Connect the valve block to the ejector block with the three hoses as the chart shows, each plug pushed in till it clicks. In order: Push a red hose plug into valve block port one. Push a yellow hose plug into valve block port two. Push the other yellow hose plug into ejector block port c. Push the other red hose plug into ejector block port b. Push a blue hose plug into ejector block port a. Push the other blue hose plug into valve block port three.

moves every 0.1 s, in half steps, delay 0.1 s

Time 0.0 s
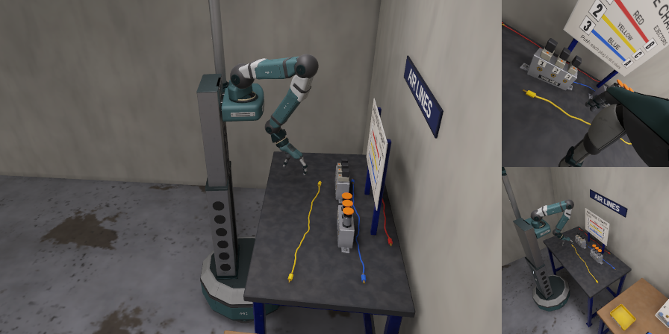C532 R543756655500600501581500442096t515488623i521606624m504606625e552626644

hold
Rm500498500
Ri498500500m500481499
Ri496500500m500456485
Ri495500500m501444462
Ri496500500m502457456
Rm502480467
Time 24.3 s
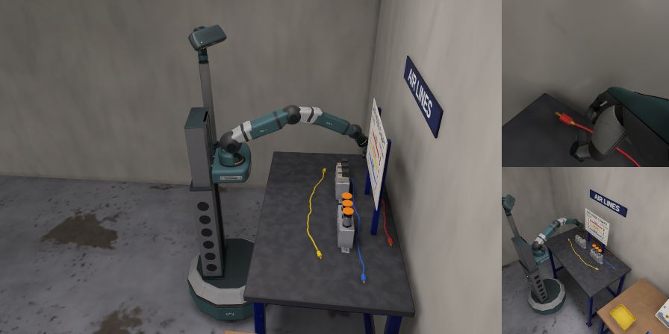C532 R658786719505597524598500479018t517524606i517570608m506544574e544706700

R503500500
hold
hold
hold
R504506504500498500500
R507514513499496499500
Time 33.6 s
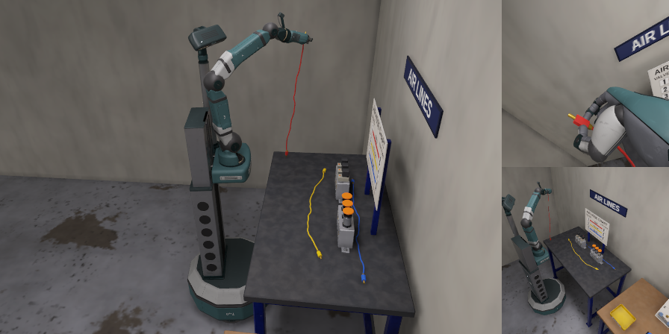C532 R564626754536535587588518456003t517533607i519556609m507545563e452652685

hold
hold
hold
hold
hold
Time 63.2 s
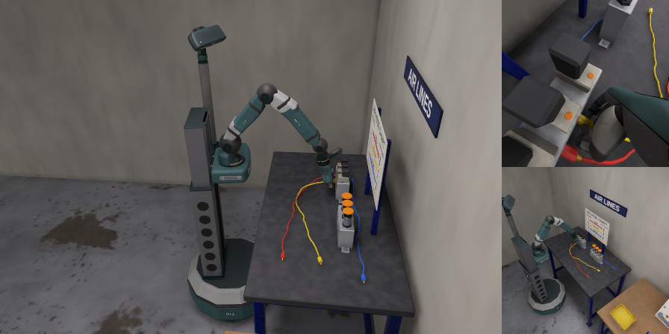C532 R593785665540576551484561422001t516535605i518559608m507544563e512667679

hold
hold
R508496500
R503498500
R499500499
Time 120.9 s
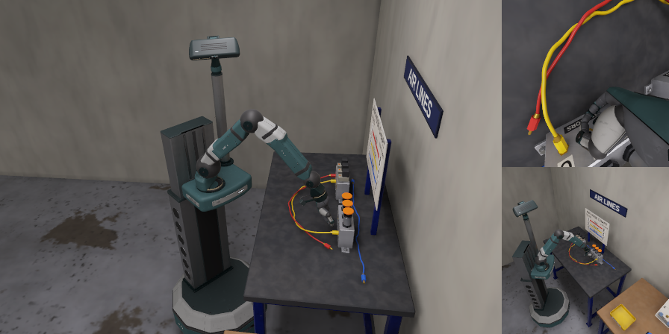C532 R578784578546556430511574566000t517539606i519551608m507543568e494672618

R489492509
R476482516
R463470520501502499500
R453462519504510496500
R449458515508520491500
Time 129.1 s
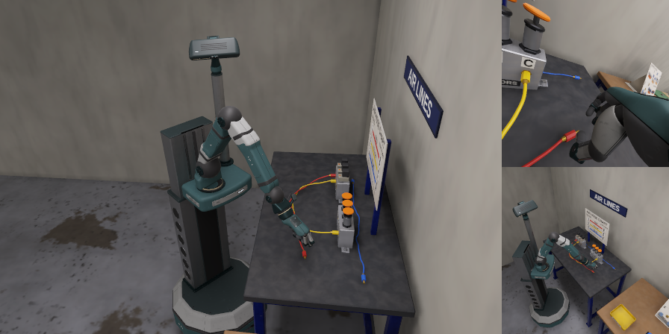C532 R541779549515599501562492422020t517522606i517571608m507544573e472662607

R493502510459446527500
R493508510459448527500
R493510510458448526500t500501500i500499500
R492510511456448527500
R490510510458452526500
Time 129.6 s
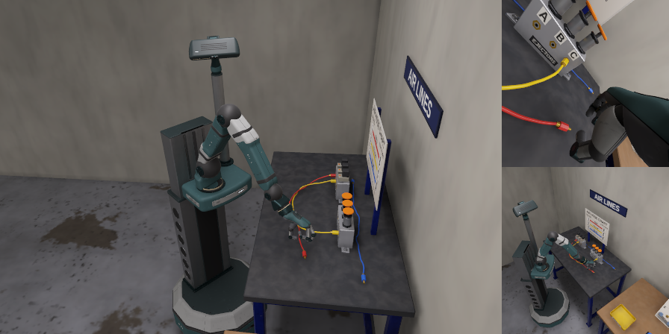C532 R539779550499594467593489464019t517523606i517571608m507544574e472661610

R492508509465460521500
R493508507475472517500
R497504503486484509500
hold
hold
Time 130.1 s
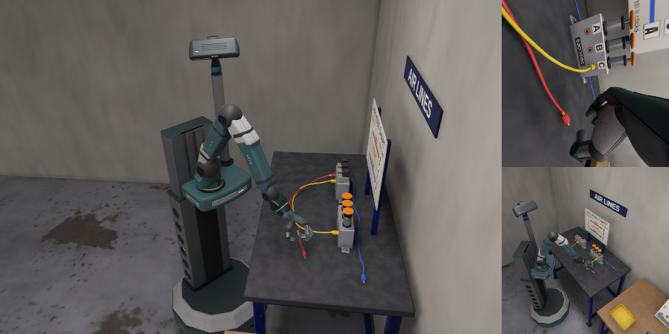C532 R537780551498581441600500496018t517524606i517570608m507544574e472661610

hold
hold
R504510496
R510522493
R518540487503502500500
R525554483504502501500
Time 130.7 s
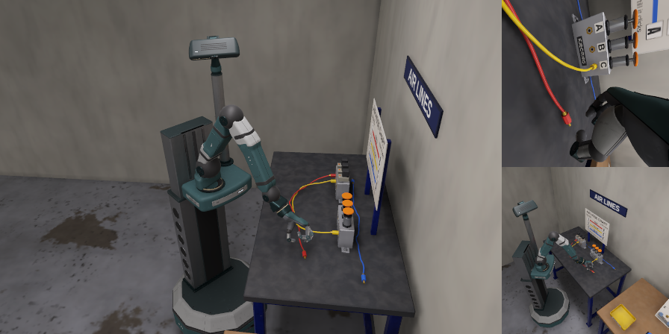C532 R538782550498581441600500497018t517524606i517570608m507544574e474663609

R523558486503502500500
R514552491
R506536497
R503522500500500500500
R501510501
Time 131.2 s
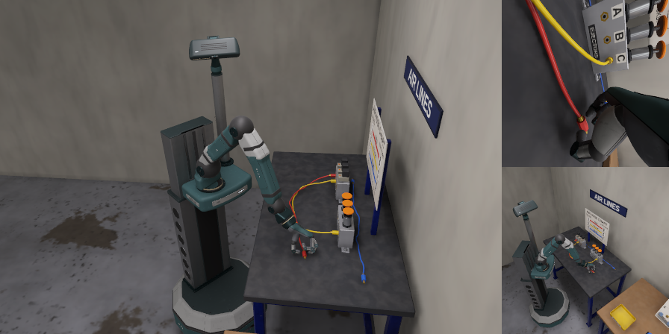C532 R543795547497582443600500495018t517524606i517570608m507544574e484671601

R500504500
hold
hold
Rt501504500i501495500
hold
hold
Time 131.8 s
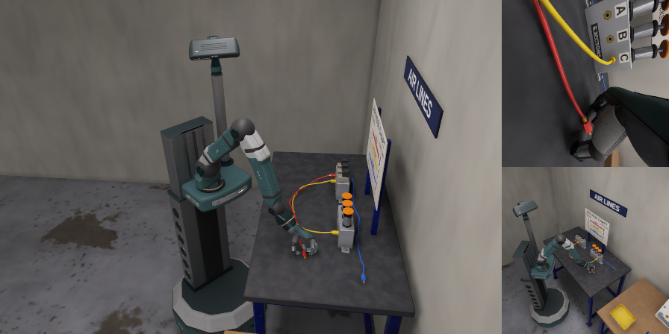C532 R543796547497582443600500495016t517525606i517568608m507544574e484672600

Rt500503500i500495500
Ri500495500
Rt499497500
Rt500496500i501495500
Ri501496500
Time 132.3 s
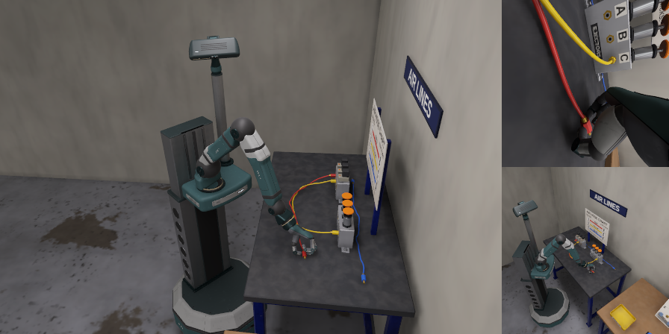C532 R543796547497582443600500495010t517528606i518561607m507544574e484672600

Ri500496500
Ri500496500
Ri500496501
Ri501496501
Ri501496500
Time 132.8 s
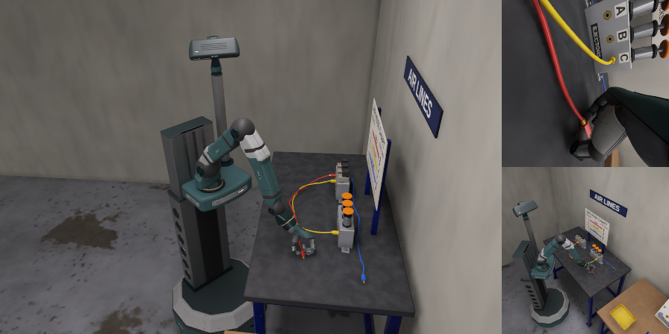C532 R543796547497582443600500495010t517525606i519555608m507544574e484672600

Rt500503499i500498499
Rt500510497i501493495m500500498
Rt501516494i502488492m500500497
Rt501516493i503486490
Rm500500497
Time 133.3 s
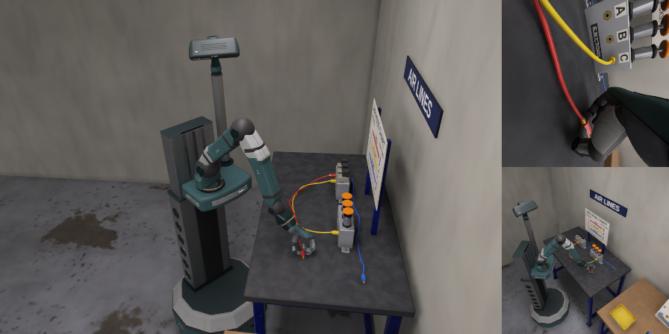C532 R543796547497582443600500495005t518530607i519555608m507544572e484672601

Rm500500497
Rm500500497
hold
R501500499m500500497
R501492499
R501476501499498501500
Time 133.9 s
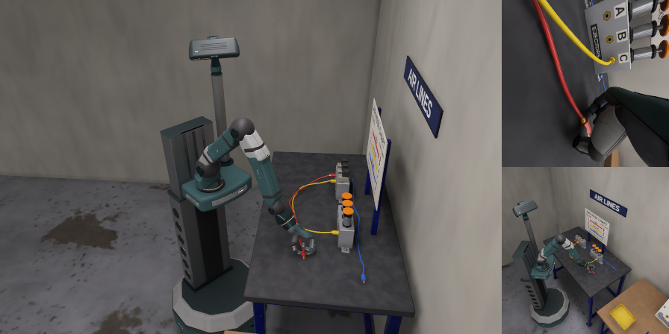C532 R543796547497582443600500495004t518532607i519557609m507544568e484672601

R500458508497492506500t499507494i502486491m500500497
R504438518493484513500t499502496i502490494
R507422530490472521500t498501497i501490494m500500497
R510416541485462530500m500501498
R512422551482452533500t499503497i500490494
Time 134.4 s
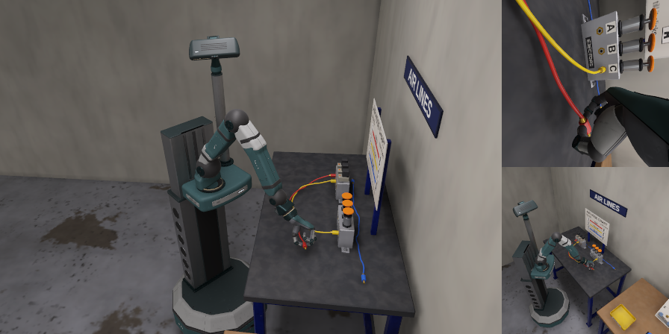C532 R544784551497579439599509507004t518531606i520556608m507544564e477664608

R517440556480446537500t500505497i503489493
R522460558480444537500t500507496i503487492
R526482556480442534500t500508495i503486491
R529498556482442533500t500510494i504484489
R530506555480440531500t500511493i504482488
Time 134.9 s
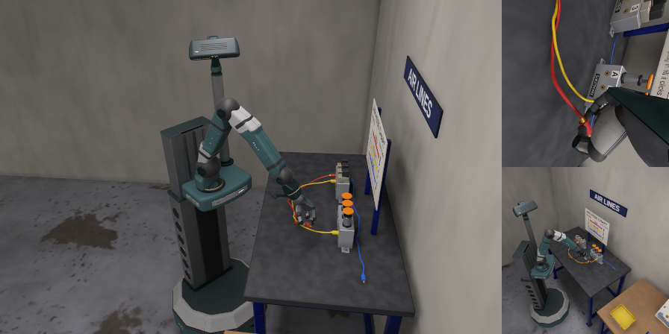C532 R548770564507567426578542546004t518531607i518556609m507545562e470658619

R529508556482440530500
R532512551485444527500
R537520542486448523500t499510493i504483488
R544532529489454520500
R551542519490462516500
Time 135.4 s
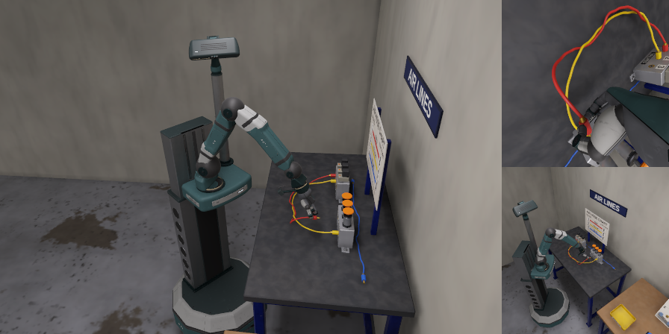C532 R557772577530560426534566567004t519532607i518556609m507545562e476660622

R551546511493470513500
R547544507494476511500
R538534504496482507500
R527524504497488503500
R514512503499494501500
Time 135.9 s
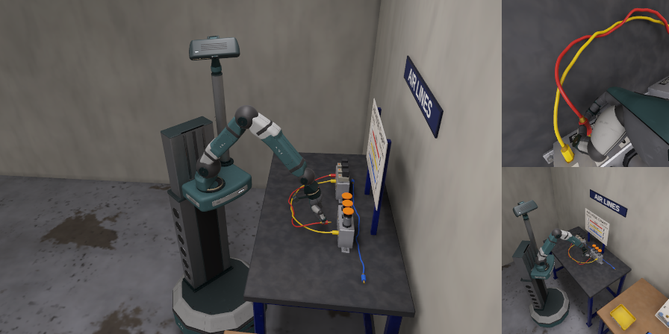C532 R569782579541559431509573568004t518532607i518557609m507545562e489668619

R504504501t498506495i503485490
Rt497502497i502489493
R500500500t497500497
hold
Ri502490494
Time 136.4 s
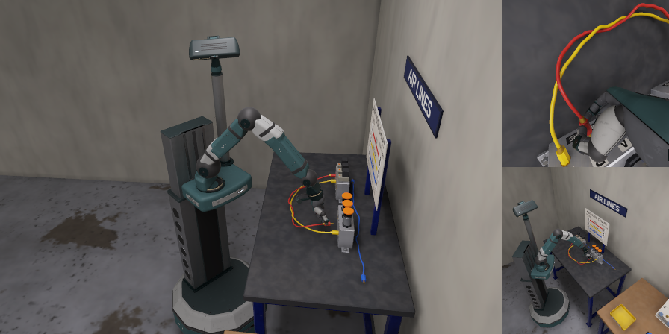C532 R572784580543559432505574567005t517531607i518556609m507545562e491670619

hold
hold
R504500499501504501500
R510502499506508503500
R514502497507510504500
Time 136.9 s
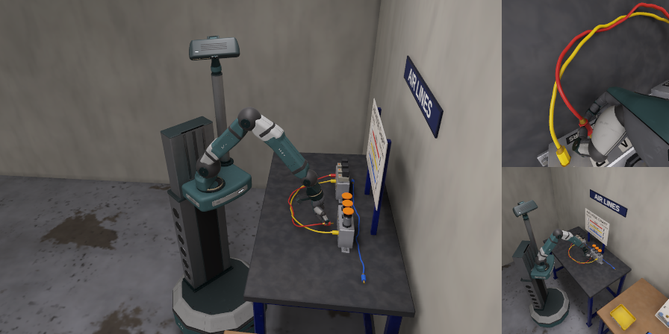C532 R572784580543560432506573568006t516529606i519555608m507545562e491670618

R517502497506510506500
R514500497
R510500499501502501500
R504500499
hold
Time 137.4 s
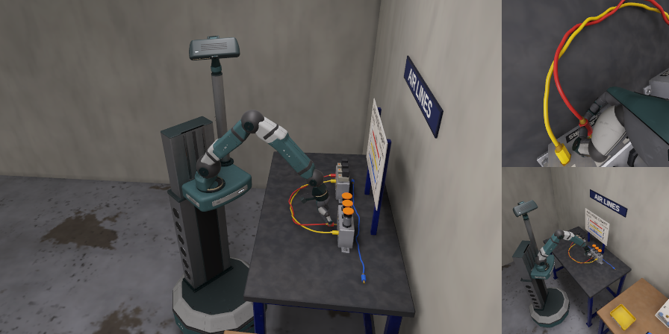C532 R575785579536564432508571570006t516529606i519555608m507545562e494672618

hold
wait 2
R500498500
R500496497
hold
R503498497
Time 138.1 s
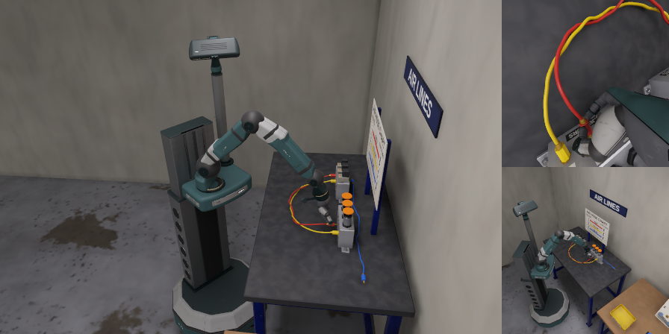C532 R576785579536564432508571570006t516529606i519555608m507545562e494673618

R506500500
R506500500
R507500499
hold
R504500499
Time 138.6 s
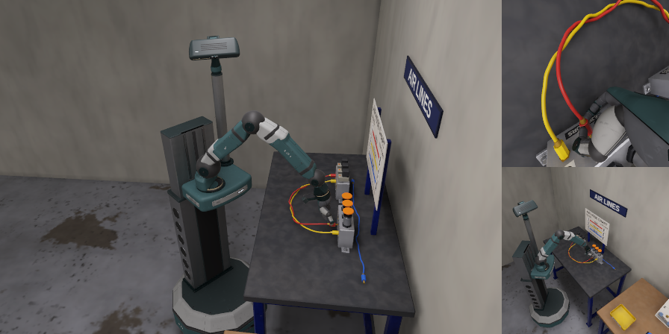C532 R577785578536564432508571570006t516529606i519555608m507545562e495673617

R503498500t500504498i502490494
Rt500506498i502489493
Rt501507497i503487492
Rt500508495i502486490
Rt499506496i500487491
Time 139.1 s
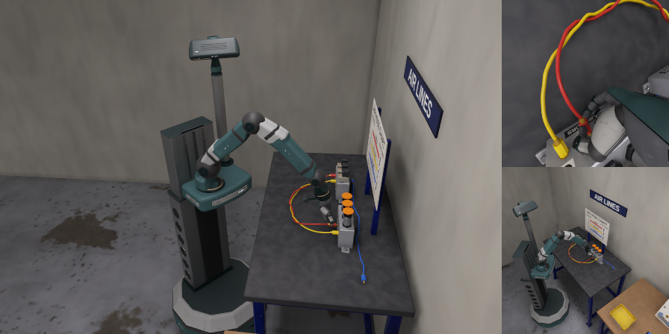C532 R577784578536564432508571570004t517531607i521556608m507545562e495673617

Rt499503496i502488491
Rt499505496i502486490
Rt500509494i504483487
Rt501516490i505478482
Rt501517489i506476481
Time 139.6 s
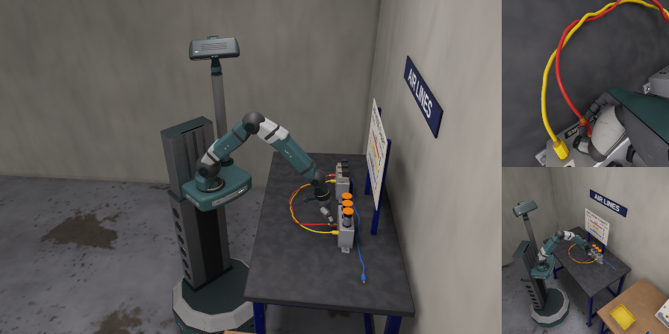C532 R577785578536564432508571570004t517532607i518557609m507545562e495673617

R504500499t501517489i506476480
hold
Ri506476481
hold
hold
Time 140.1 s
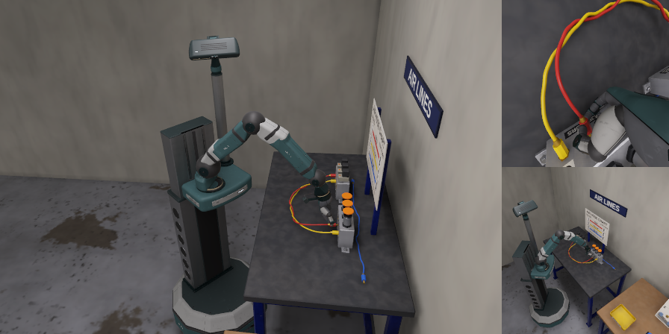C532 R577785578536564432508571570004t518532607i519557609m507545562e496674617

R507498499500502497500
R510498499500504494500
R516498496500504494500
R520496494
R521494493500502497500
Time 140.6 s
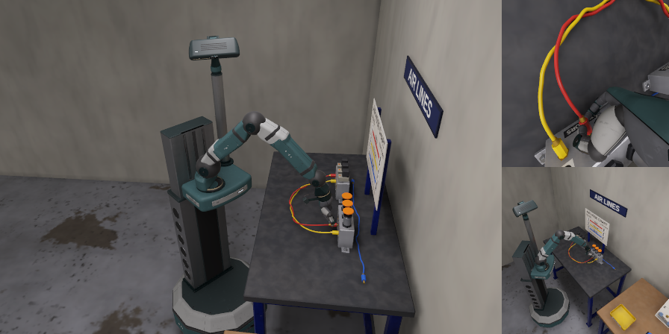C532 R579785578536563431510570570003t518533607i518557609m507545562e496674617

R525492491
R528492491t501518488i506477482
R525492491
Rt500516490
R513494496
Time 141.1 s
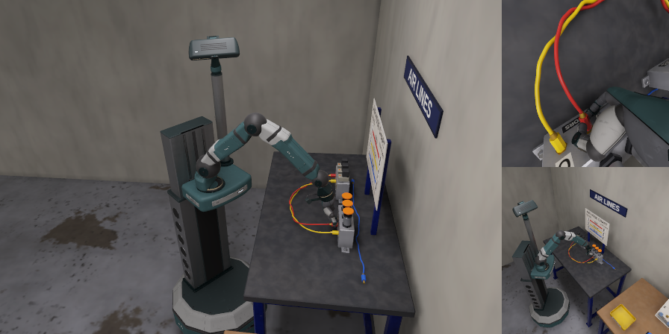C532 R582785577536563431511570570002t521534605i518557609m507545562e497675617

hold
hold
R506496500
R501498501
R497500503
R494502506
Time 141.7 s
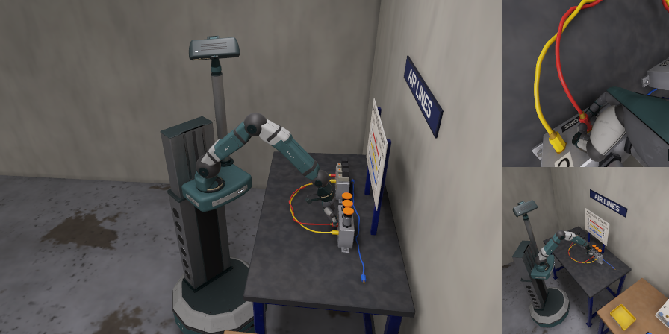C532 R582785577537563431511570570002t520534605i518557609m507545562e497675617

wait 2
Rt500514493i504481487
R497502503t500505498i501493497
Rt500499500i500501500
R499502501t500497501i500503500
Rt500495500i500505499
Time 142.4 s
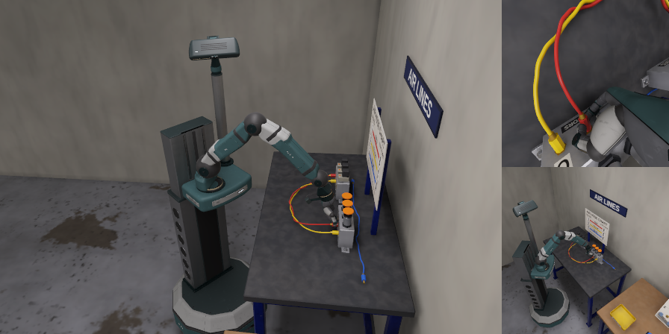C532 R581785578537563431512570570004t520533607i518558610m507545562e497675617

Rt498488499i499513498m500499505
Rt497488499i499511498m500498507
Rt497492500i499507499m500499509
Rt499501500
R496496504t500504500i500499500m499500505
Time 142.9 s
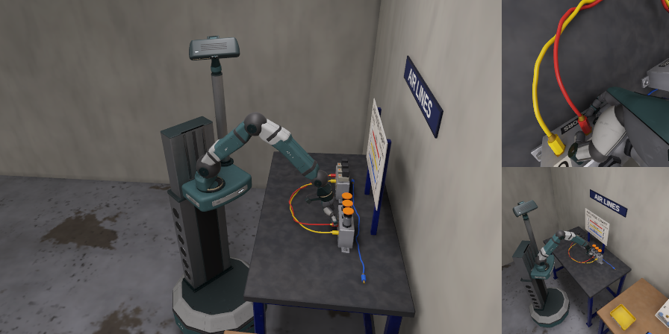C532 R581785578537563431512570570022t517520606i517570608m507543569e497675617

R490490510t500504500
R477478514
R465468516
R451458507503510497500
R441454495506522494500
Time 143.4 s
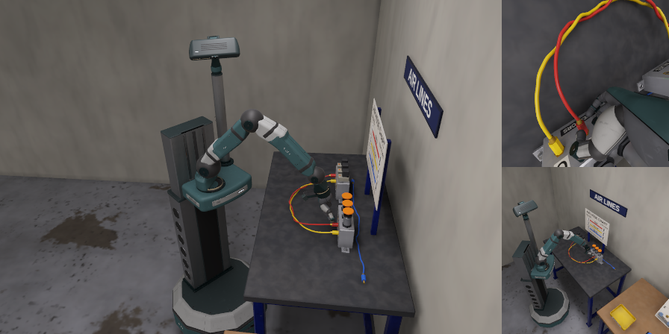C532 R577781581537563431512570570018t517524606i517570608m506543574e493671619

R436458471508536489500
R437464450511548486500
R444472434514558483500
R451478424515564479500
R461488420515564476500
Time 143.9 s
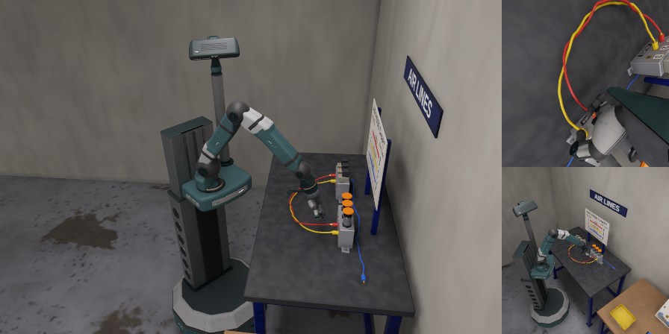C532 R561771572519565427543561566018t517524606i517570608m506543574e479662619

R471496418515562473500
R481504414514562472500
R487508411514560469500
R495510411514556469500
R506512414514552469500
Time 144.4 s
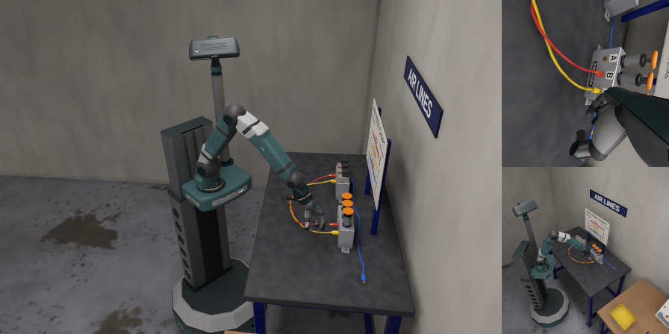C532 R554771551495574433586538535018t517524606i517570608m506543574e477663612

R529516419513544473500
R555520422513536476500
R581524426511528480500
R600528430511522483500
R608530433511520483500
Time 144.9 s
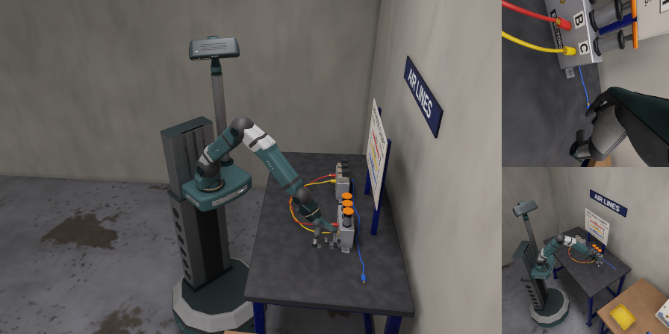C532 R564775531489584446599514502018t517524606i517570608m506543574e486673600

R608530435511518483500
R599526443510516487500
R586522453508514489500
R563516467504510490500
R541510481501506493500
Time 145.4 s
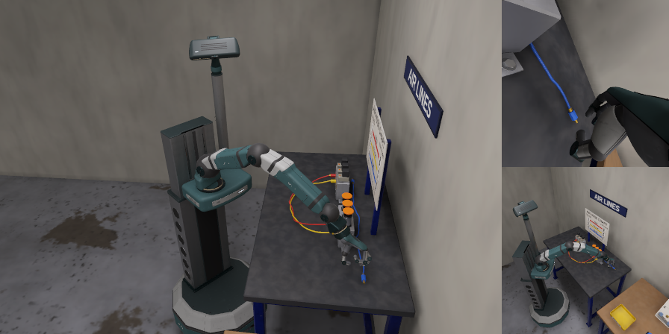C532 R589783515491590458599503486018t517524606i517570608m506543574e501699589

R523504494
hold
hold
hold
R500500500500500500500
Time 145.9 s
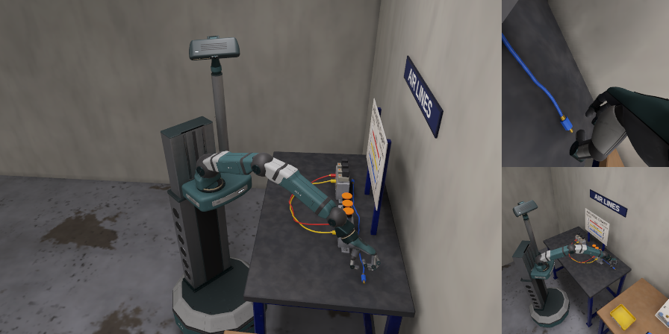C532 R594784513493591459599500484018t517524606i517570608m506543574e503706587

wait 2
R501508501497498500500
R503518503494494500500
R503532503493492501500
R503542503490490501500
R501546501492492500500
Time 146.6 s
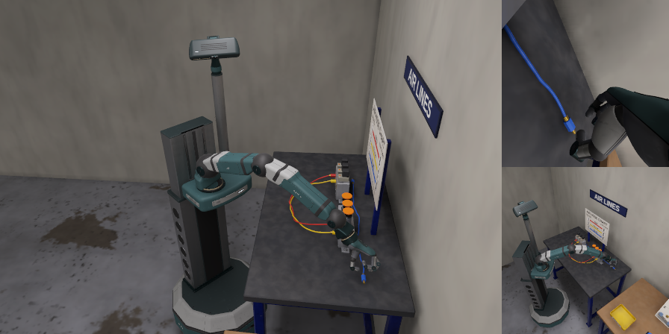C532 R595787513494590456599500487018t517524606i517570608m506543574e504707587

R501538501494496500500
R500528500
R500516500
R500506500500500500500
R500502500
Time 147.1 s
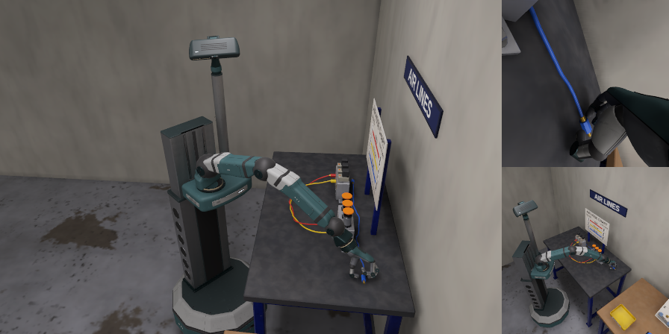C532 R595796513496588452600500491018t517524606i517570608m506543574e505711587

hold
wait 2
Rt500503500i500495500
hold
Rt500503500i500495500
Rt501503500i501495500
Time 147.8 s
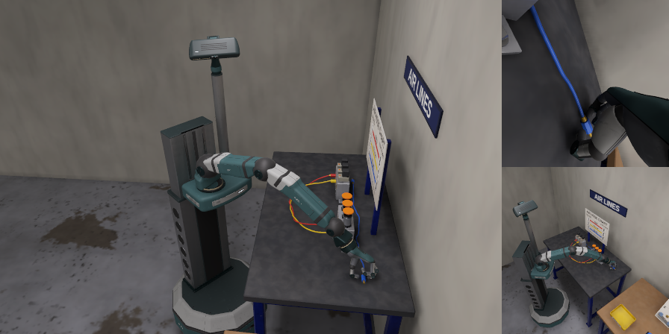C532 R595796513496588452600500491014t517526606i517566608m506543574e505712587

Ri501495500
Rt501503500i501495500
Rt500503500i500495500
Rt499503500i500495500
Rt500503500i501495500
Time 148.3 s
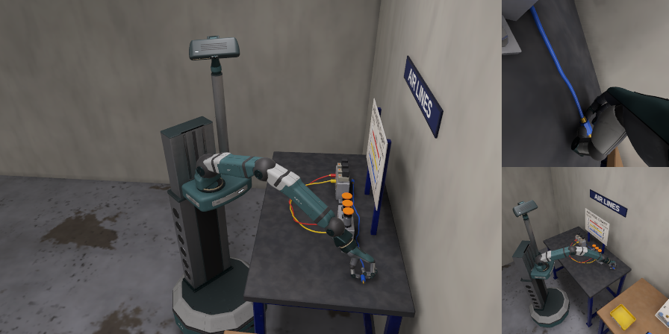C532 R595796513496588452600500491007t518530607i518560608m506543574e505712587

Rt500502498i501497498
Rt501510495i502490494m500501498
R500502500t502517490i503484489m501500497
Rt502514492i503486491
Rt501510495i502490494m500500497
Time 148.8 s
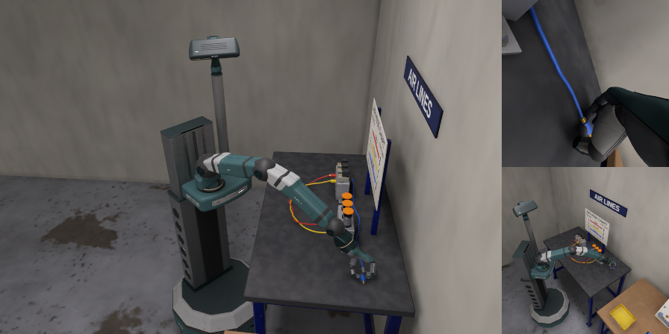C532 R595796513496588452600500491004t518532606i519558608m506544572e505712587

Rt501507496i502492495m500500497
Rm500500497
Rm500500497
R500496500m500500497
R500488500m500500497
